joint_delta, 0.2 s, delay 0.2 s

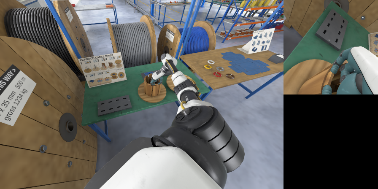R joints 31 50 54 79 -96 -87, 415 -539 947, -2 1 -100, 43 90 0, 14, tips 19 26 107, 19 66 108, 7 45 62, -10 43 56, -22 42 51. Torso joints 450. Base. Head -41 51. Camera 49 -57 1546, 47 -41 -78, -66 -76 0

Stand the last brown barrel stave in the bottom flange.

R486500507504513495486t501516493i502485493m500500500r500499500l501499501 B500500500
